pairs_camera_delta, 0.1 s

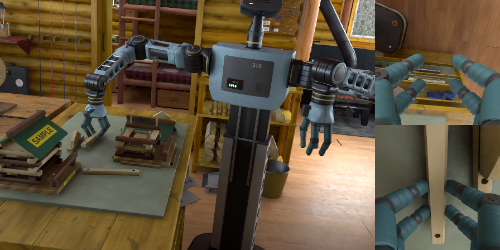R -379 39 1555, -8 94 34, -97 -14 17, 16, tips 18 -17 130, 19 16 130, -19 15 130, -19 -17 130. L 358 63 1080, -8 94 34, 2 34 -94, 32, tips 19 24 131, 19 -24 131, -19 -24 131, -19 24 131. Base. Camera 629, 8 -94 -34

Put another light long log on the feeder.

R: position x=+24 y=-48 z=-23 rotation rx=+0.1 ry=-0.5 rz=-0.3 grip=-15 thumb thumb_x=+0 thumb_y=+14 thumb_z=-5 index index_x=+0 index_y=-21 index_z=-9 middle middle_x=+0 middle_y=-20 middle_z=-9 ring ring_x=+0 ring_y=+23 ring_z=-10 | L: position x=+1 y=+0 z=+0 rotation rx=-0.1 ry=-0.1 rz=+0.1 grip=-1 thumb thumb_x=+0 thumb_y=+0 thumb_z=+0 index index_x=+0 index_y=+0 index_z=-1 middle middle_x=+0 middle_y=+0 middle_z=+0 ring ring_x=+0 ring_y=-1 ring_z=-1 | base forward=+0 left=+0 turn_left=+0.0
